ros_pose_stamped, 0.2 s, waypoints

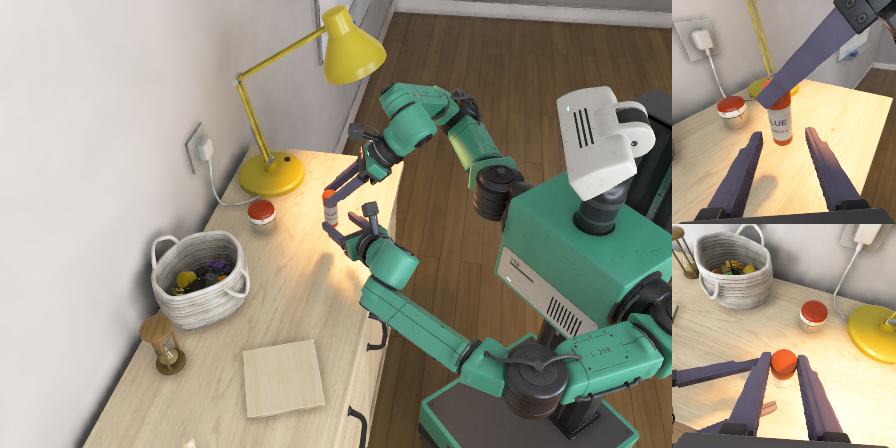R 350 -392 943, 62 -36 -70, -50 -86 0, 30. L 351 -359 895, -7 -94 -34, -100 8 0, 50. Camera 769 367 1717, -35 -62 -70, -85 53 -4
right_pose: {position: {x: 0.3499, y: -0.3921, z: 0.9435}, orientation: {x: 0.889, y: -0.241, z: 0.376, w: 0.100}}
right_gripper: {position: 0.0299}
left_pose: {position: {x: 0.3514, y: -0.3586, z: 0.8949}, orientation: {x: 0.556, y: -0.602, z: 0.389, w: 0.421}}
left_gripper: {position: 0.0496}

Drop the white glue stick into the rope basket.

right_pose: {position: {x: 0.3836, y: -0.3893, z: 0.9536}, orientation: {x: 0.887, y: -0.251, z: 0.373, w: 0.103}}
right_gripper: {position: 0.0218}
left_pose: {position: {x: 0.3552, y: -0.3150, z: 0.9020}, orientation: {x: 0.556, y: -0.603, z: 0.388, w: 0.421}}
left_gripper: {position: 0.0796}
